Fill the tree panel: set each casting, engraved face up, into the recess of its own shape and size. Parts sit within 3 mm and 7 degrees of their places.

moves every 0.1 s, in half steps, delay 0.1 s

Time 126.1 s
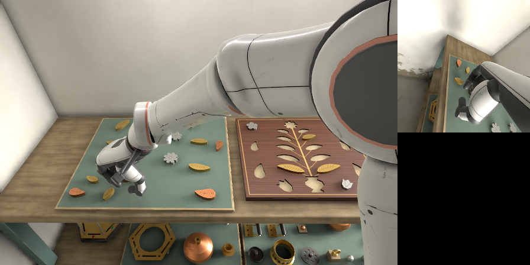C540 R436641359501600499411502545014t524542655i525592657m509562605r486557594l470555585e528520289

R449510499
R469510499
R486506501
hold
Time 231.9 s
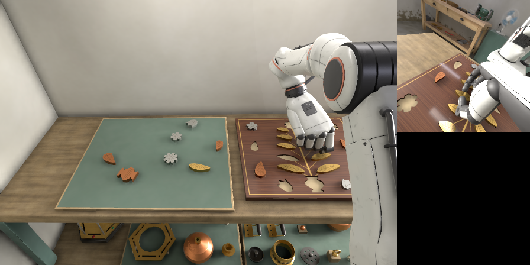C540 R589645402523597507526501403008t524544655i526583657m509564589r485561580l469559572e558545332

R484476499501494502500t500493500i499510500m500498507r500500504l501498505
R466478501500484503500t500496499i499509499m500499508r500498505l500498505
R428480502498468507500t500499499m500500508r500497510l501497508
R397484504496454508500m499500508l500499505
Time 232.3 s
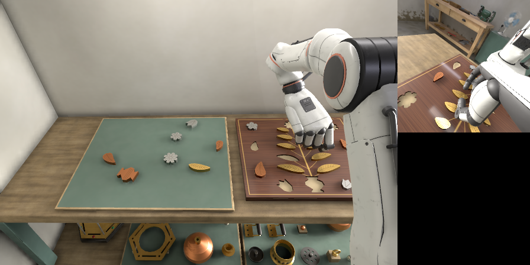C540 R583640402520598508534501406018t524538655i524593657m509563596r485559584l469557576e554542329

R378486505496446508500t500501500m499499507r500501505l500500504
R378490505495448509500m500499506r500500503l501500502
R381492506492448509500r500500503l501500502
R384494506493448508500l501500502
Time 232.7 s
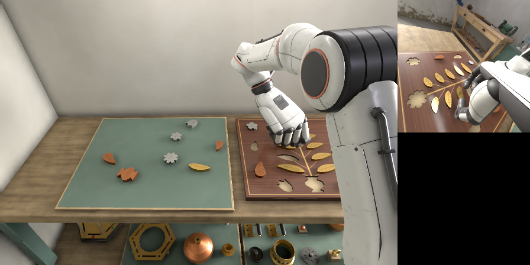C540 R556638404510599510567501426017t524539654i524594656m509562604r486558591l469556582e541538324

R379500507493446508500r500499502l501500502
R382502507493448508500
R390506509492452506500l501499501
R405508508494458505500
